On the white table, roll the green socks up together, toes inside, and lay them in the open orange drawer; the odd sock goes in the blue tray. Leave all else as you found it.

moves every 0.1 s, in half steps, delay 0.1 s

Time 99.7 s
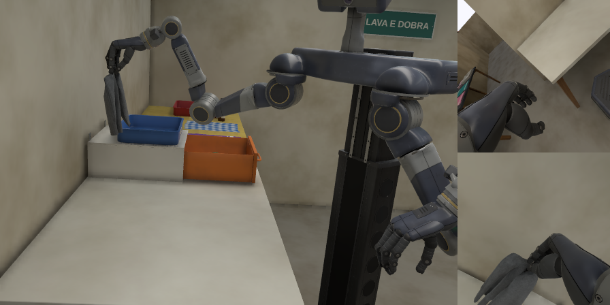C515 R408529605462593499407462496000t514540625i520552626m503550626r487547622l473549609e484559626 L593596437500600500599500488046t515484624i521423625m504423625r488422621l472420609e641596480

hold
hold
R506498515
R511498535
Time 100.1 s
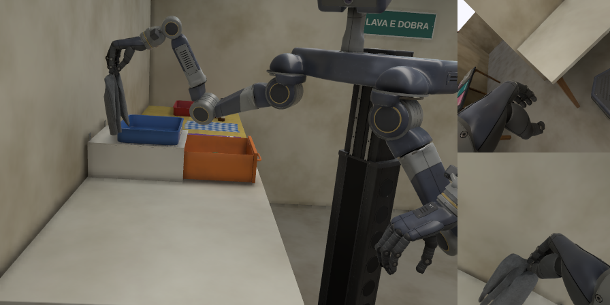C515 R408529605462593499407462496000t514540625i520552626m503550626r487547622l473549609e484559627 L593596437500600500599500488046t515484624i521423625m504423625r488422621l472420609e641596480

R518498565
R525500589
R529500605
R529498610
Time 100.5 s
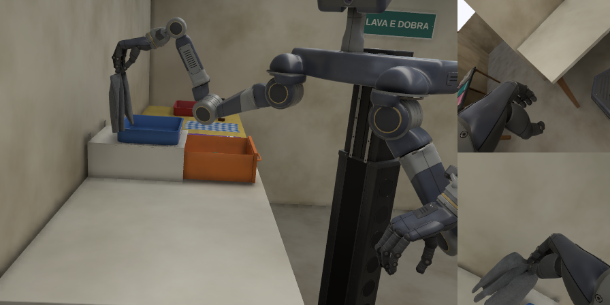C515 R411529617462593499407462497000t514540625i520552626m503550626r487547622l473549609e487560632 L593596437500600500599500488046t515484624i521423625m504423625r488422621l472420609e641596480

R529498610e533498546
R529498610e533494546
R530498611e532492541
R529498610
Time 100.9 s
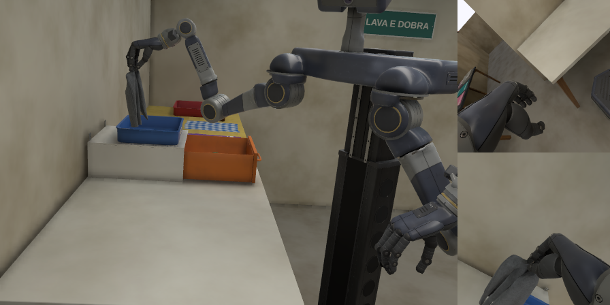C515 R417530642462593499407462497000t514540625i520552626m503550626r487547622l473549609e494560641 L593596437500600500599500488046t515484624i521423625m504423625r488422621l472420609e641596480

R529498610
R529500610
R531498609
R531498609
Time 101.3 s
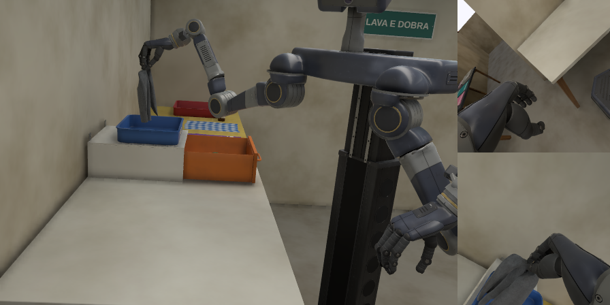C515 R423530666462593499407462496000t514540625i520552626m503550626r487547622l473549609e501557649 L593596437500600500599500488046t515484624i521423625m504423625r488422621l472420609e641596480

R529504601
R525516589
R514538561
R505558534
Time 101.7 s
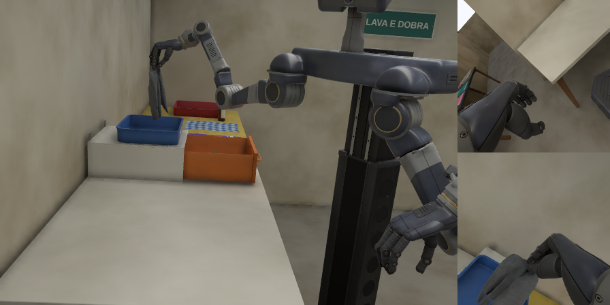C515 R429531688463593498407463496000t514540625i520552626m503550626r487547622l473549609e506551655 L593596437500600500599500488046t515484624i521423625m504423625r488422621l472420609e641596480

R498574513
R494582501
R492584498499500498500
R489580497500500496500e511544487
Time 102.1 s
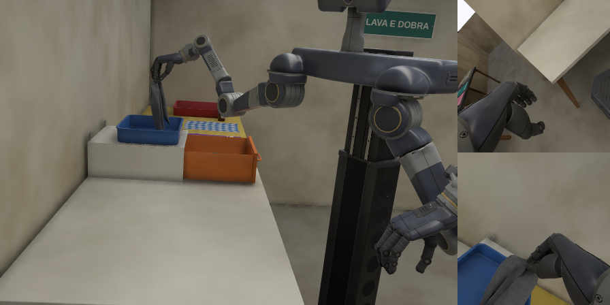C515 R428549692463593499407463497000t514540625i520552626m503550626r487547622l473549609e508563653 L593596437500600500599500488046t515484624i521423625m504423625r488422621l472420609e641596480

R483576498501500493500
R479574500501500490500
R476572498500500488500
R476572498500500488500
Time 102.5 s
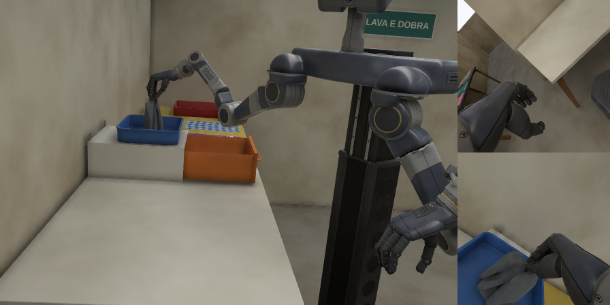C515 R425564692468595499405468496000t514540625i520552626m503550626r487547622l473549609e509567651 L593596437500600500599500488046t515484624i521423625m504423625r488422621l472420609e641596480

R474572499500500488500
R474570499500500488500
R476566498501500490500
R478562498501500490500
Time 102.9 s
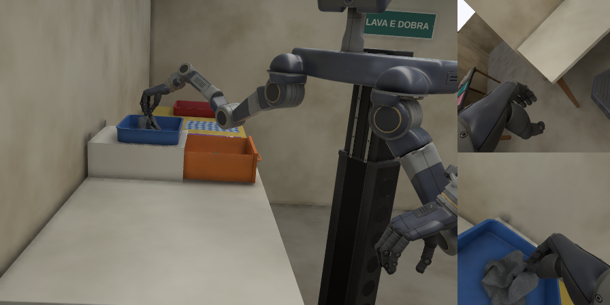C515 R419581692477597498403476496000t514540625i520552626m503550626r487547622l473549609e507568648 L593596437500600500599500488046t515484624i521423625m504423625r488422621l472420609e641596480

R486546499501500493500t502511495i500496498m501502498r500506501l498506501
R490526499502500495500t501493499i501512501m501509499r499516501l497517501
R498510501t501480499i500519500m501521500r499527502l499525500
R503500501t501477500i500521499m500518500r500519500l501518500
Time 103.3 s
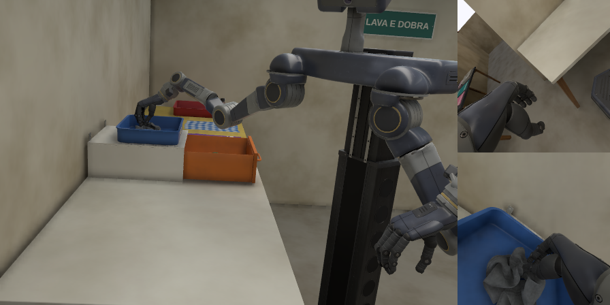C515 R415592692483598499402483496000t514541624i521555626m504554625r487553622l471555610e504567647 L593596437500600500599500488046t515484624i521423625m504423625r488422621l472420609e641596480

Rt500484500i500513499m500513500r501508498l501510499
Rm500506500r501504498l501505499
Rl501504499
hold
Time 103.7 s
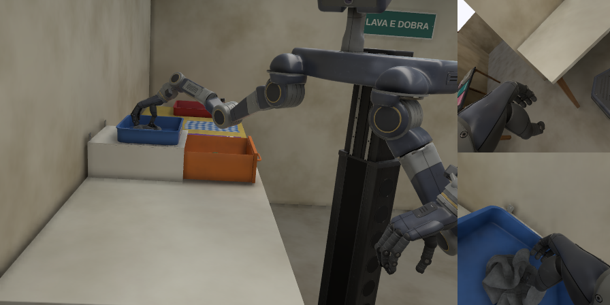C515 R415592692483599499402483496039t515520624i521574625m504573625r487572622l472574610e504567647 L593596437500600500599500488046t515484624i521423625m504423625r488422621l472420609e641596480

hold
R502496499
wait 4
R503496501
hold
R503494501
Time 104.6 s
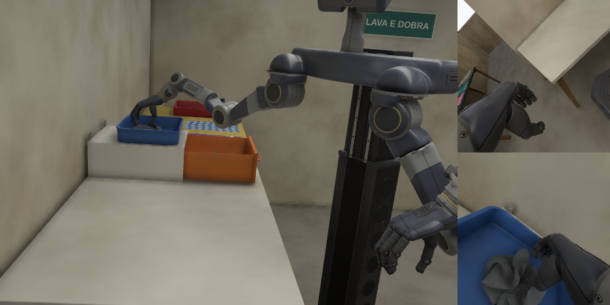C515 R415592692483599499402483496041t515519624i521574625m504574625r487575621l472577609e504567647 L593596437500600500599500488046t515484624i521423625m504423625r488422621l472420609e641596480

R503490501
R504484500
R503464498
R503442498
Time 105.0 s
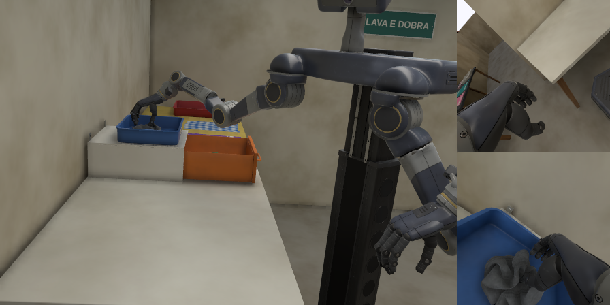C515 R415589692483599499402483496041t515519624i521574625m504574625r487575621l472577609e504566648 L593596437500600500599500488046t515484624i521423625m504423625r488422621l472420609e641596480

R509428492
R519424480
R538428458
R555436439e524538498
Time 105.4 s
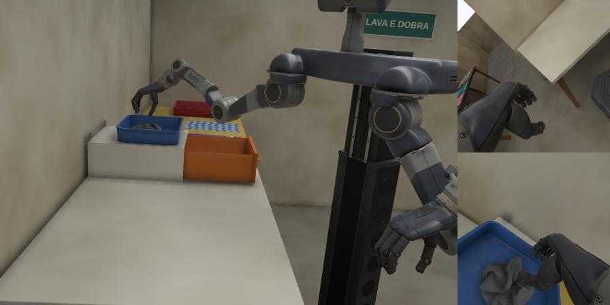C515 R417576690483599499402483496041t515519624i521574625m504574625r487575621l472577609e503563649 L593596437500600500599500488046t515484624i521423625m504423625r488422621l472420609e641596480

R566446426e528544496
R567452423
R552464441
R534476463
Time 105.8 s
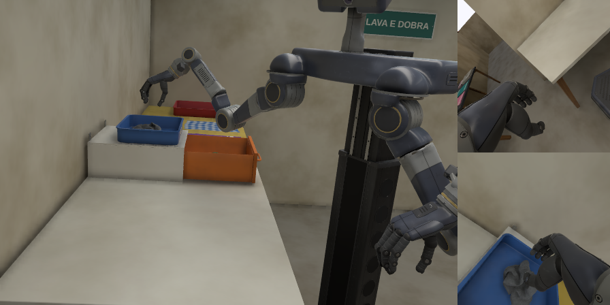C515 R429563675482598500402482496041t515519624i521574625m504574625r487575621l472577609e508571648 L593596437500600500599500488046t515484624i521423625m504423625r488422621l472420609e641596480

R517490481497500499500
hold
hold
hold
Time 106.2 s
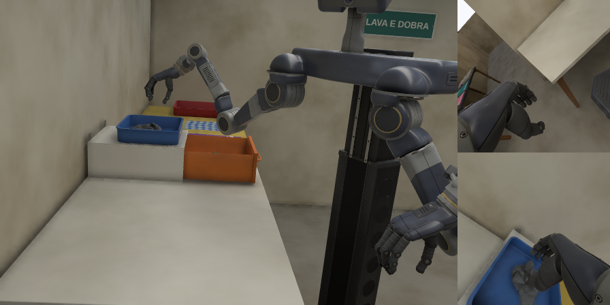C515 R434561670483598499402483497041t515519624i521574625m504574625r487575621l472577609e509573647 L593596437500600500599500488046t515484624i521423625m504423625r488422621l472420609e641596480

hold
hold
hold
hold
